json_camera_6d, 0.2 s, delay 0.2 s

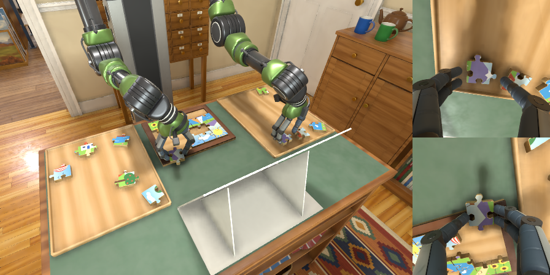R -99 48 758, -3 74 67, -96 17 -23, 42, tips 0 -30 146, 12 30 147, -12 30 147. L 286 -14 833, -2 73 68, 83 -36 42, 68, tips 0 43 145, 12 -42 147, -12 -42 147. Base. Camera 585, 2 -74 -68
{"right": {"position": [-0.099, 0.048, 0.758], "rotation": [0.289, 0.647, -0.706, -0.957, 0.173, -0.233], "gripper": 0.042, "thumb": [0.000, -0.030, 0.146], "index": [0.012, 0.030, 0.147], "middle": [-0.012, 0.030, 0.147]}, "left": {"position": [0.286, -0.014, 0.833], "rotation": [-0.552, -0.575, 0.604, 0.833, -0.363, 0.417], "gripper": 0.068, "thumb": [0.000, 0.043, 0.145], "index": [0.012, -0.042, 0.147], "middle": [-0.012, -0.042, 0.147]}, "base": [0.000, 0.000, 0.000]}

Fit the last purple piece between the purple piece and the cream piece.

{"right": {"position": [-0.099, 0.045, 0.756], "rotation": [0.289, 0.647, -0.706, -0.957, 0.172, -0.233], "gripper": 0.026, "thumb": [0.000, -0.023, 0.144], "index": [0.012, 0.025, 0.146], "middle": [-0.012, 0.025, 0.146]}, "left": {"position": [0.286, -0.014, 0.833], "rotation": [-0.552, -0.575, 0.604, 0.833, -0.363, 0.417], "gripper": 0.067, "thumb": [0.000, 0.042, 0.145], "index": [0.012, -0.041, 0.147], "middle": [-0.012, -0.041, 0.147]}, "base": [0.000, 0.000, 0.000]}
